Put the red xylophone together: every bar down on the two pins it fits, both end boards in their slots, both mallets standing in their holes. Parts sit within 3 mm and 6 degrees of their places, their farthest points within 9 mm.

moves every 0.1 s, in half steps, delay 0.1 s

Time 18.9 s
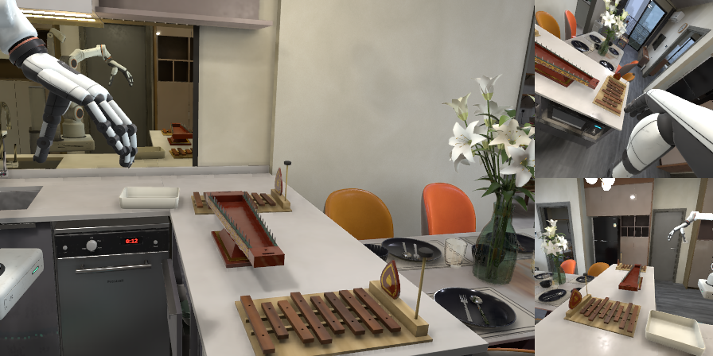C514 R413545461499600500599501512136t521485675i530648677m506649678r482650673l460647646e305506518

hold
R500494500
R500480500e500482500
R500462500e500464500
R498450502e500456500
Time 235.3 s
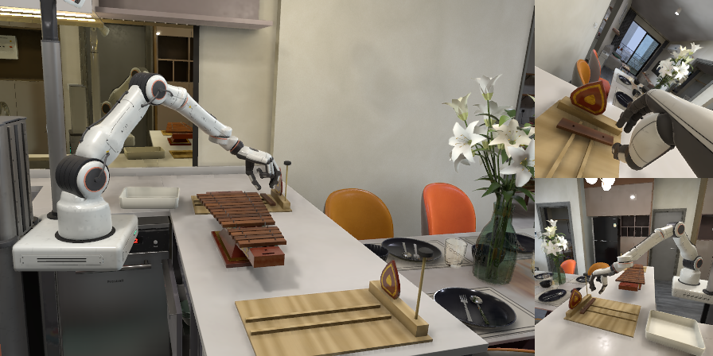C514 R500621710525597506596474512033t521539676i534594678m509594678r486557594l470555585e402521619

R505540565499478492500
R502532536500488496500
R501516514502494498500
hold
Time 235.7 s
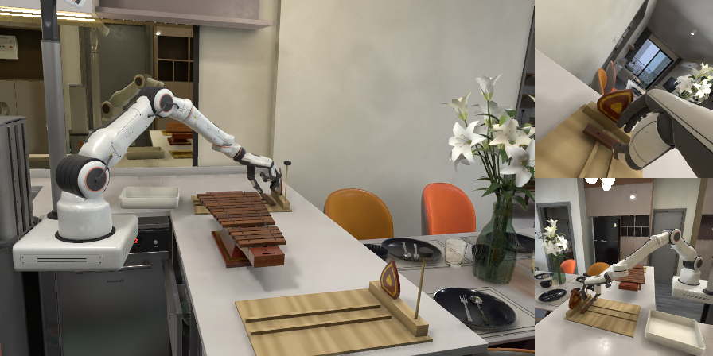C514 R502629725528596507591471528033t521539676i534594678m509594678r486557594l470555585e405531627

hold
hold
R498498498
hold
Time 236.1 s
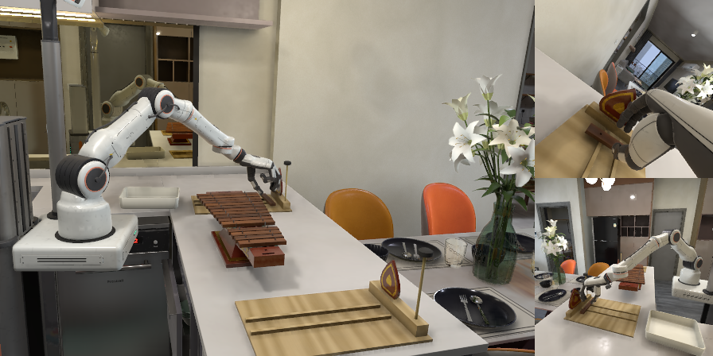C514 R502630726528596508591470529033t521539676i534594678m509594678r486557594l470555585e406531627

hold
hold
hold
R498496498
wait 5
R496522496502500498500
R494546495
R494546495
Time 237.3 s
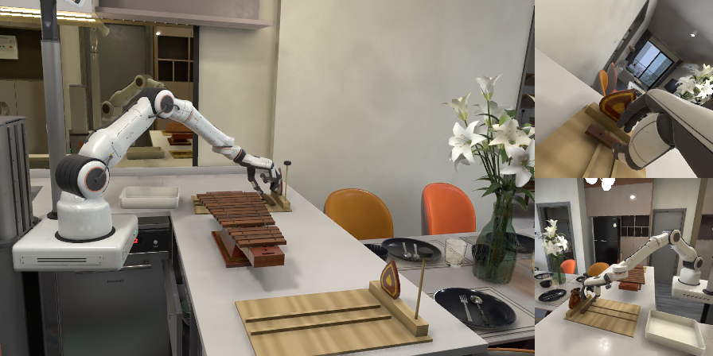C514 R502631726529595509591470529033t521539676i534594678m509594678r486557594l470555585e406532627

R494524497
R481506492
R467500487500500502500
R467494487495500514500t500498501
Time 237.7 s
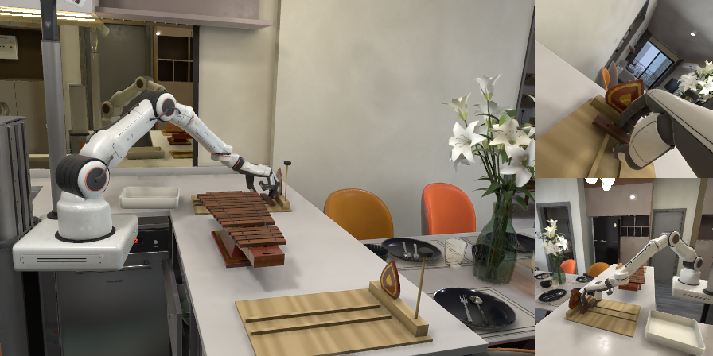C514 R500638725529595509591469529032t522540676i534594678m509594678r486557594l470555585e406533628

R477490490491500525500
R498490498489500531500
R519490506489500531500
R523496508493500525500
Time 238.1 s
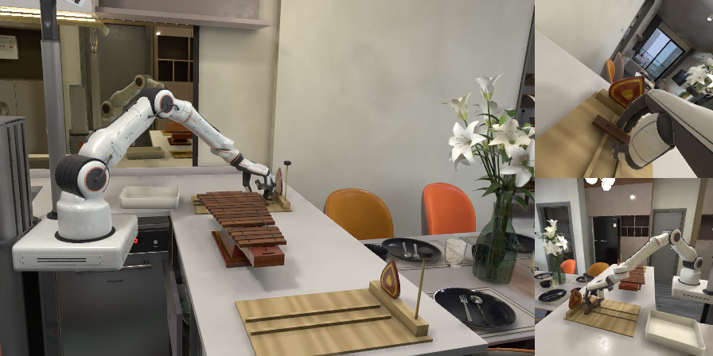C514 R495637723515599504594484529034t521538677i534594678m509594678r486557594l470555585e406532627

R510504503499498514500
R500508498
hold
hold
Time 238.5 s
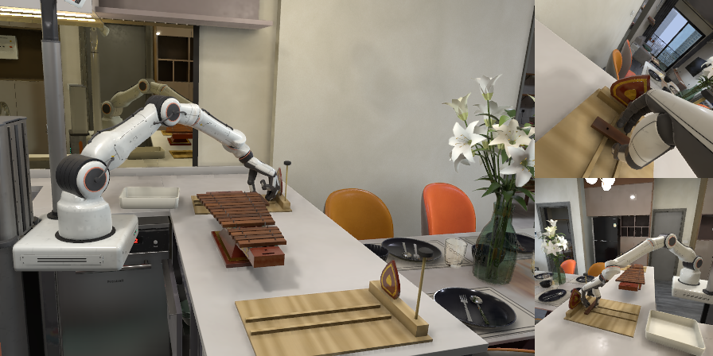C514 R497638724503600501595497530034t521539677i534594678m509594678r486557594l470555585e411538628

hold
R498498498t500506500i500495500m500494500
Rt500511500i500490500
Rt500505500i500495500m500494500
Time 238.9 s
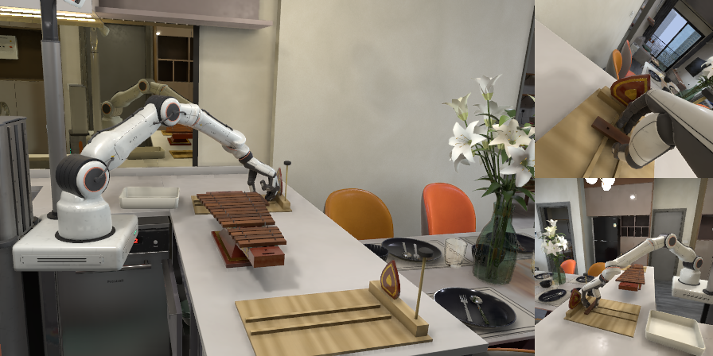C514 R497639724503600501595497530028t522541677i534591678m509591678r486557594l470555585e411538628

Ri499498500m500494500
Rt501509497i499495498m499495498r500500498l501500498
Rt502520494i498491497m499492496r500500496l501501496
Rt503528491i498487496m499490495r500500496
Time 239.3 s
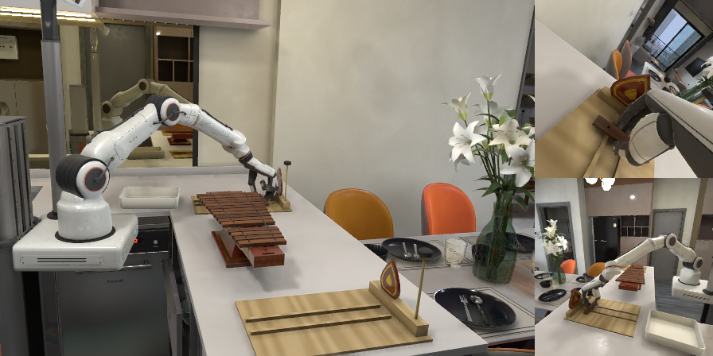C514 R497639724503600501595497530021t521545677i534587678m509586678r486557593l470555584e411538628

Rt503527491m500489495r500500496l501501496
R498486498i498487496r500500496l501501496
R496466496r500500496
R493440485500498500500t502525492m499489495r499501496l500501497
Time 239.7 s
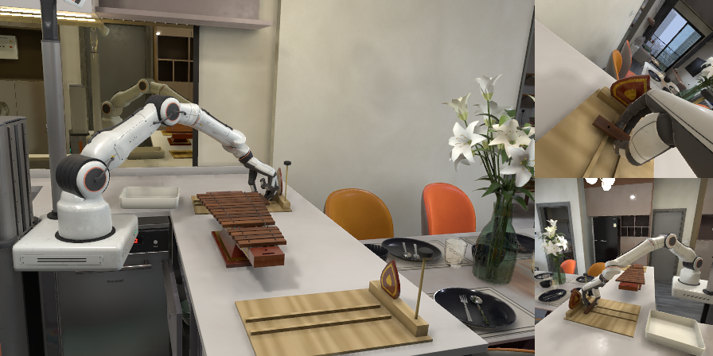C514 R497637724503600501595497530019t522546676i534587678m509587678r486557587l470557578e410537628

R489416469500494500500t502524492i498488496r499501496l500501497
R489406451500488500500
R489410433500482502500t502523492m499490495r500501496l500501497
R492426417498476502500
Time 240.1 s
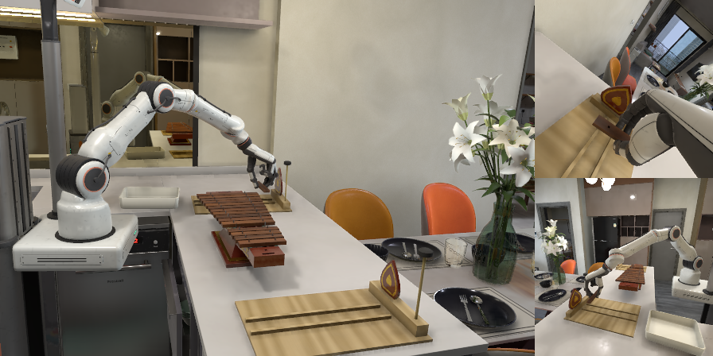C514 R495620717504600502593496537019t521546676i534587678m509587678r486558583l470558575e407526621

R493440407498474502500
R492452399498472502500t503524492r500502498l500501499
R493464395500470502500
R494474397500472502500t503525491i498487495m499489495r499502499
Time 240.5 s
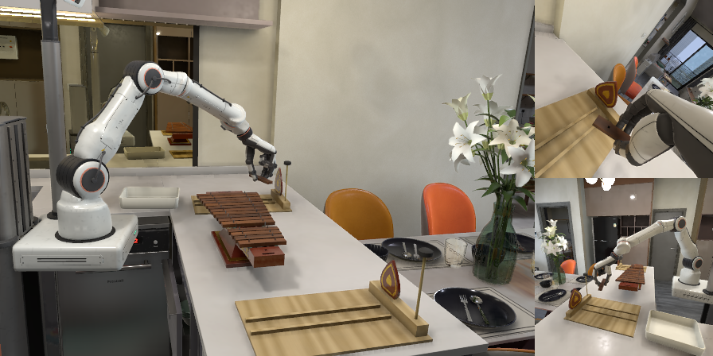C514 R494608697503600502584496554019t521546676i533587678m509587677r486559580l469559573e402510604

R498482401500474502500
R497486407500474502500
R497490409498474504500
R497492407498474504500
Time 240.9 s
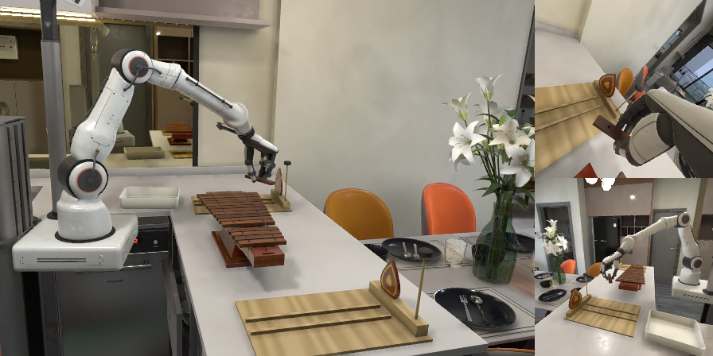C514 R493605677503600502571496570019t521546676i533587678m508587677r485560580l469560573e397502590

R498494405500474502500t503526491m500488495
R498494401500472502500
R498494397500472502500
R497494391500470502500
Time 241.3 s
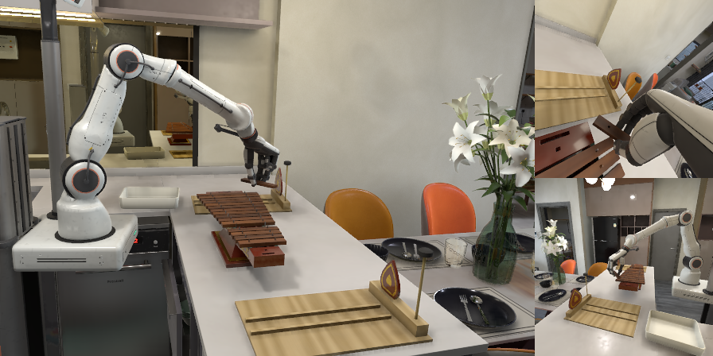C514 R493603657502600502556497583019t521546676i533587677m509587677r485560580l469560573e394499581

R496492385500468502500
R498492385500466502500
R498494385498468504500
R497496387498468504500
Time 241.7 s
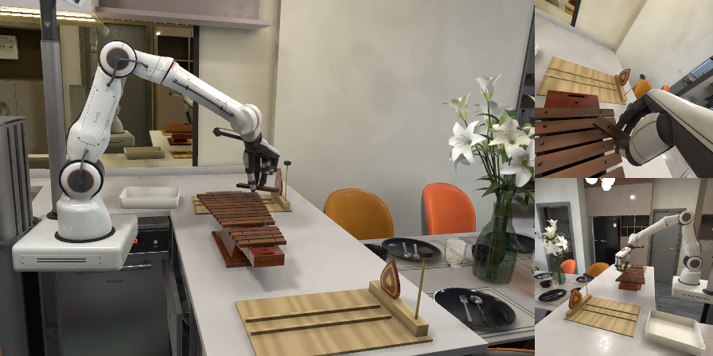C514 R492602637502600504538496593019t521546676i533587677m509587677r485560580l469560573e393497573

R498494385498468504500
R498494385498468504500
R497494387498468504500
R498494385498468502500
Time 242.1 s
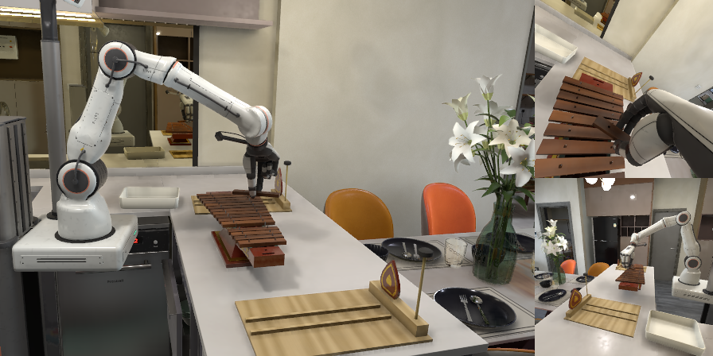C514 R491601613501600504515496599019t521546676i533587677m509587677r485560580l469560573e396498568

R498496385498468502500
R498496385498468504500
R497500387498468504500
R497512391498468504500
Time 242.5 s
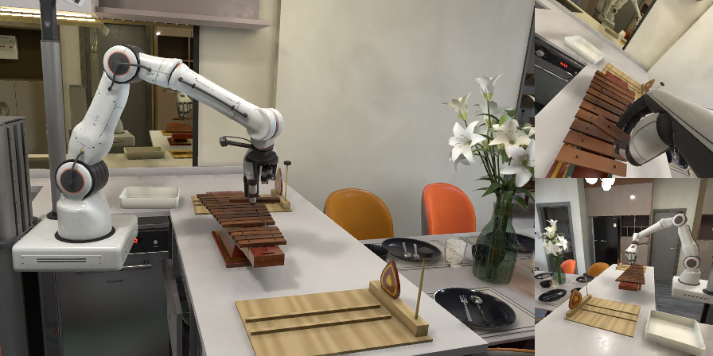C514 R491599589501600504491496600019t521546676i533587677m509587677r485560580l469560573e402500562

R498526403498472504500
R499536434498482504500
R498538466498490504500
R497524488
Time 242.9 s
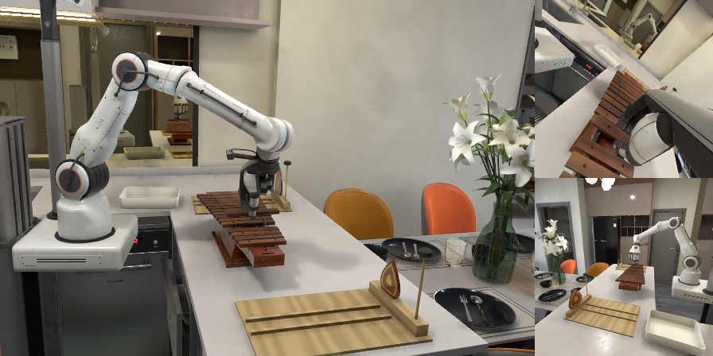C514 R491604570499600505472495596019t521546676i533587677m509587677r485560580l469560573e410505556

R498508498
hold
hold
hold
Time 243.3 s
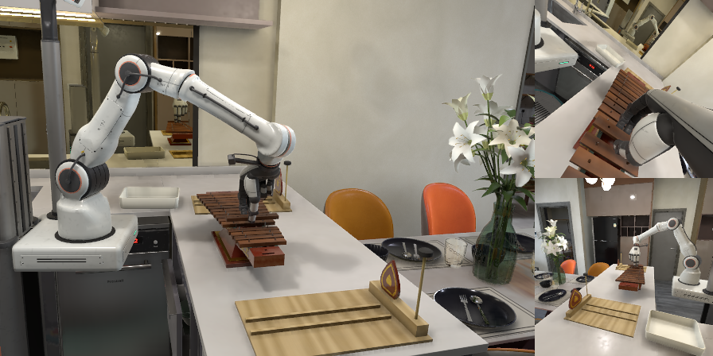C514 R490607568498600504470496595019t521546676i533587677m509587677r485560580l469560573e412506555

hold
hold
R498500500
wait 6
R494502501496498500500
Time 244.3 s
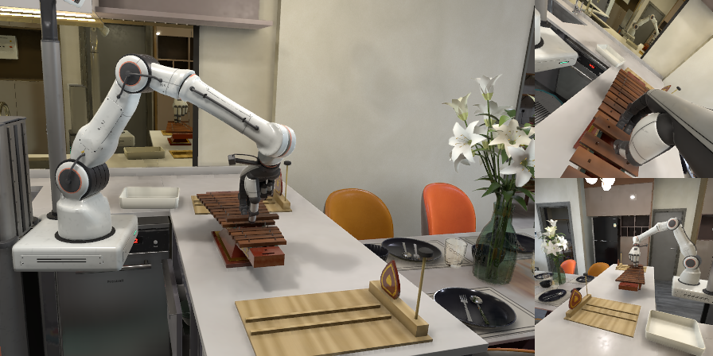C514 R490607568498600504470496595019t521546676i533587677m509587677r485560580l469560573e412506555

R490506501494494499500
R492510501
R496512500
R496512500
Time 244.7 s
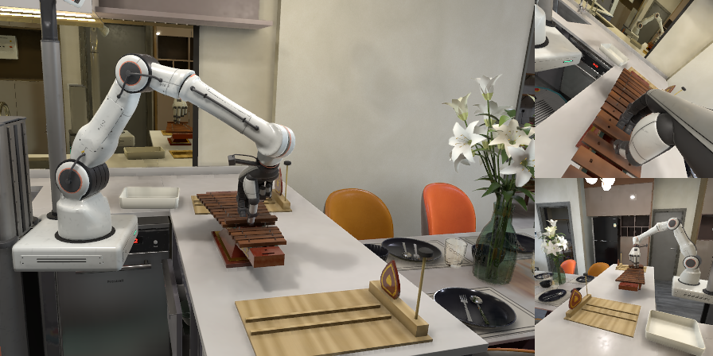C514 R489609568498600501468499595019t521546676i533587677m509587677r485560580l469560573e412506556

R496508500
R498504500
hold
hold
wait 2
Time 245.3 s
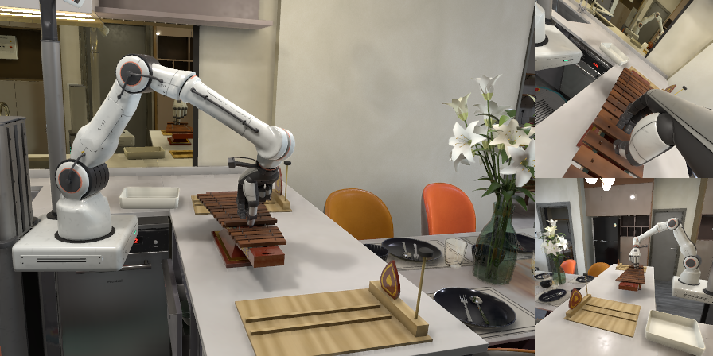C514 R489611569498600501468499595019t521546676i533587677m509587677r485560580l469560573e413506556

R498498500
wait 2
Rt502526491
Rt501516495i499492497m500493497
Rt500503500i500499500m500499500
Rt500499500i500501500m500501500
Rt500499500i500501500m500501500
Rt500498500i500502500m500502500
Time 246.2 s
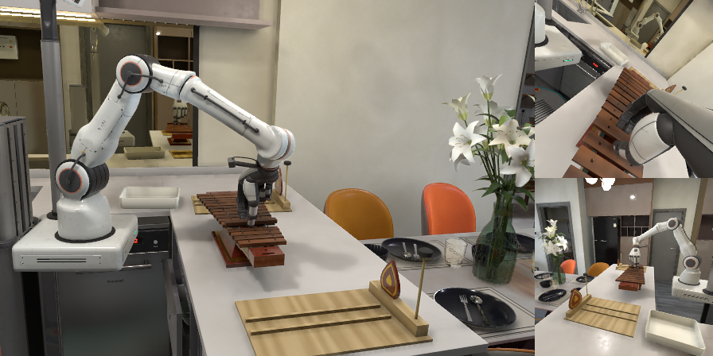C514 R489611569498600501468499595023t521545677i534589678m509588678r485560580l469560573e413506556

Rt500498500i500502500m500502500
Rt500497500i500502500m500502500
Rr501500500l499500500
Ri499500500
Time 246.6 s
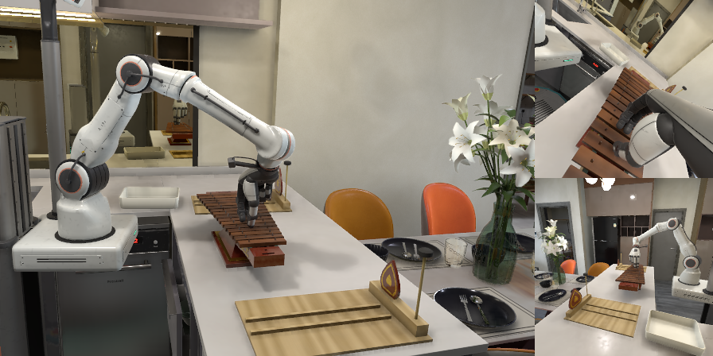C514 R489611569498600501468498595027t521543676i534591678m509591678r486560580l468560573e413506556

Rt500498500i500499500
R498492500498502500500r499500500l501500500
R498476500498510500500
R500454498496518498500i500501500m500501500r500498503l502498503
R507432495492526495500r500497509l501498504
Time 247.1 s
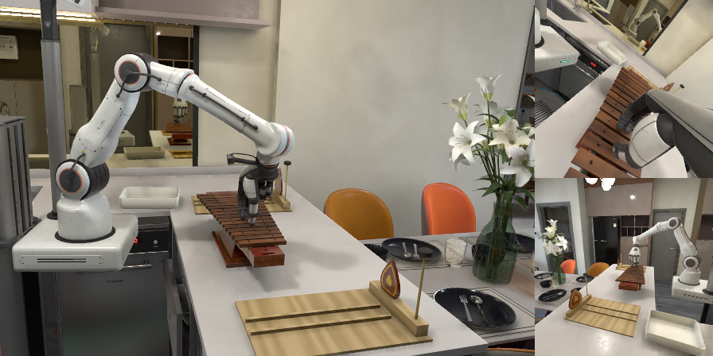C514 R490607568498600500473500596028t521541676i534590678m509591678r486560580l468560573e411505556

R513422491493532493500i500502500m500501500r500500507l501497507
R522426486493534493500m500501500r500499504l500499504
R530436481493536493500r500500503
R538446478493536493500l501500502
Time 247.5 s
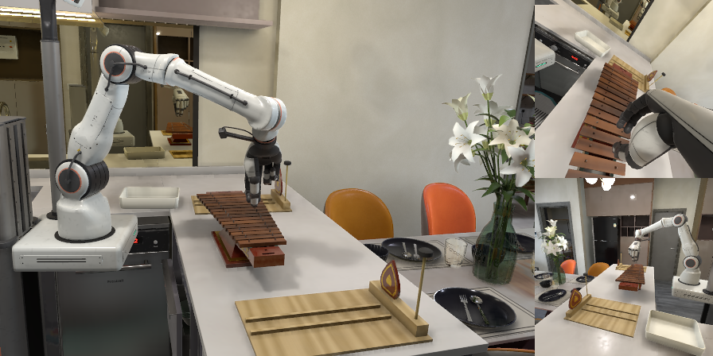C514 R493594566501600494493506600030t521541676i534592678m509592678r486558587l469556579e402501557

R545458474493534491500r500500503
R551466469491534491500r500500503l501500502
R556476466491534489500r500500503l500500502
R564484464493534489500r500500503l500500502
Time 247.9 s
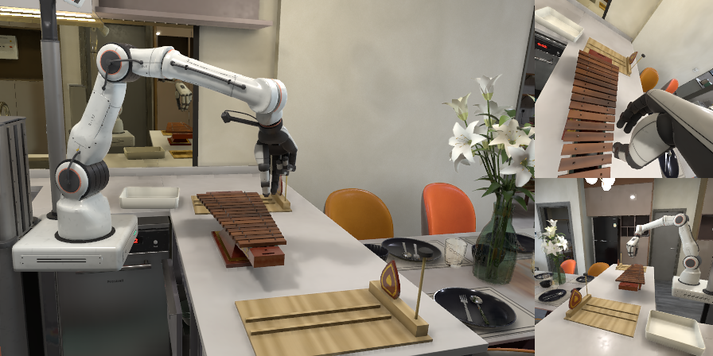C514 R505584559503599487523512596030t521541676i534592678m509592678r486558591l470557581e400500557

R570490461493536487500l500500502
R575500455493534487500l501499502
R577506454493534485500
R584514450491534485500
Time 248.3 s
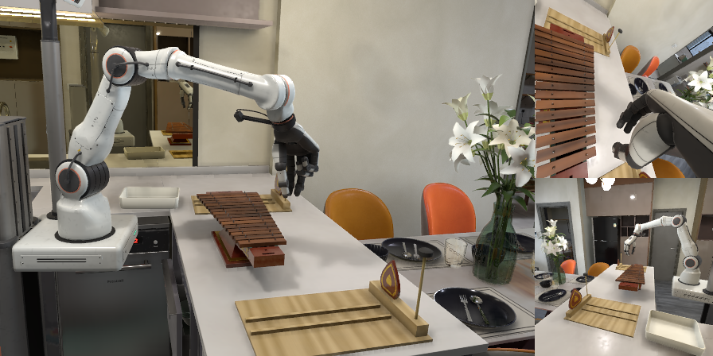C514 R521582550506598481549514586030t521541676i534592678m509592678r486558594l470556584e404502556

R586520448491532485500
R590524449493532485500
R590528447494532483500
R588532447494530483500
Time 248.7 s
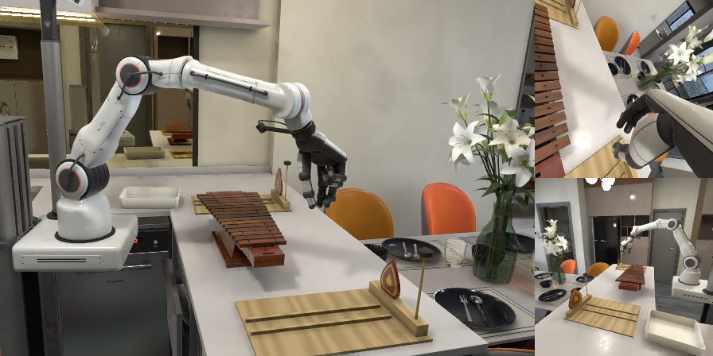C514 R540587539508596475570512570030t521541676i534592678m509592678r486558594l470555584e414507553

R588534447494528483500
R588534449494528483500
R588534449494528483500
R588534449494528483500
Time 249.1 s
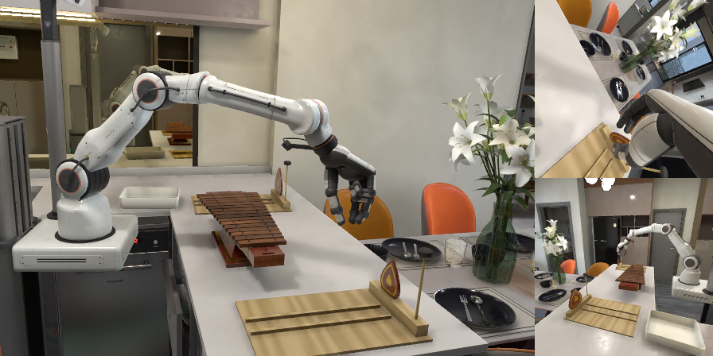C514 R559594527511595470585507553030t521541676i534592678m509592678r486558594l470555584e425516550

R588536449494528483500
R585540450494526481500
R575540457494522483500
R553538471495516487500
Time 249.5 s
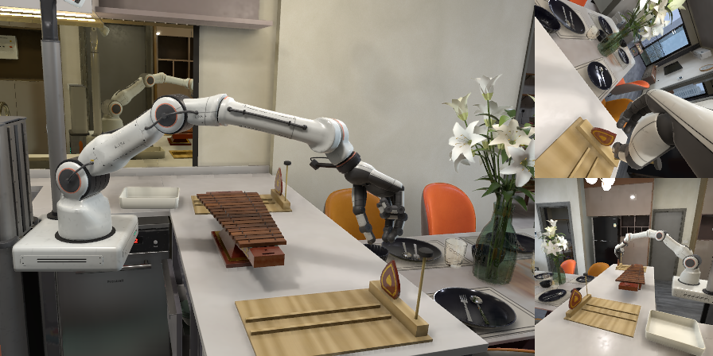C514 R578601516513593465594499534030t521541676i534592678m509592678r486558594l470555584e438531547

R530530485495508491500
R511516493
hold
hold
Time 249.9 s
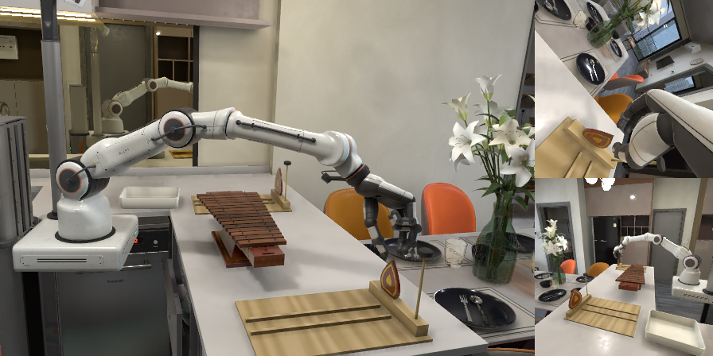C514 R584606513515591462596496528030t521541676i534592678m509592678r486558594l470555584e443540547

R498500502500500498500
hold
hold
hold
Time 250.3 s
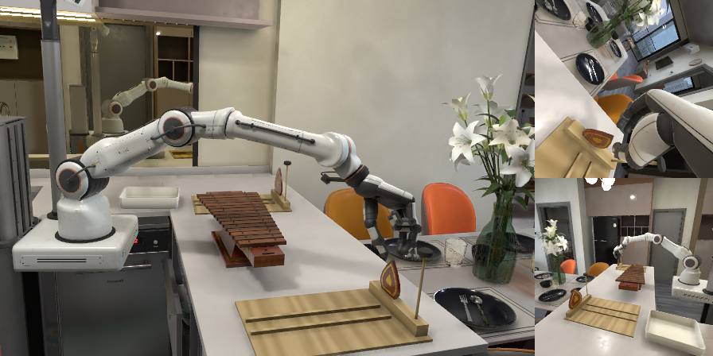C514 R584607513516591462596495528030t521541676i534592678m509592678r486558594l470555584e443539547

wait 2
R498506500t500504500i500496500m500495500
R498516498
R498530498i500496500
R498538500t501505499m500498499r500500499l500500499
R498544502t500500501m499500500r500499500l500500501
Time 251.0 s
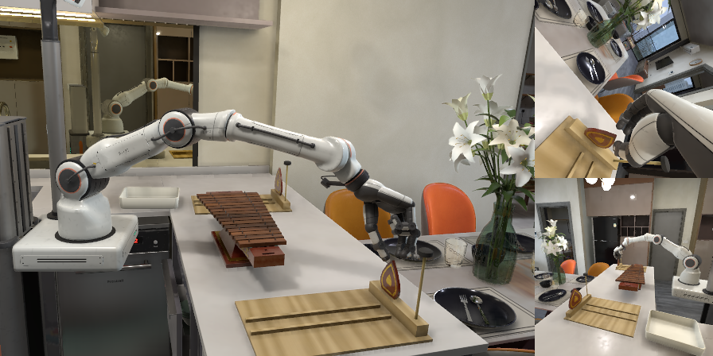C514 R584610512516591462596495528022t521544676i534589678m509588678r486558594l470555584e443540546

R498544502t500503499i500499499m500498499r500500499l500500499
R498536500t501508498i499495499m500496499r500500496l500501497
R496522500t500499500i500500501m500501500r499500500l501500500
R496508500r500500502
